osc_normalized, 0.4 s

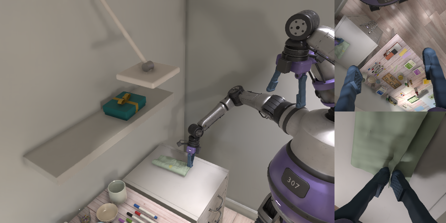R 333 -522 752, 26 18 -95, -77 -55 -32, 2. L 307 -30 1434, 0 0 -100, 0 100 0, 100. Camera 931 444 1816, -37 -77 -52, -90 44 -2

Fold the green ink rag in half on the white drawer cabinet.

[-0.033, -0.027, -0.005, 0.081, -0.119, 0.001, 0.99, 0.000, 0.000, 0.000, 0.000, 0.000, 0.000, -1.00]
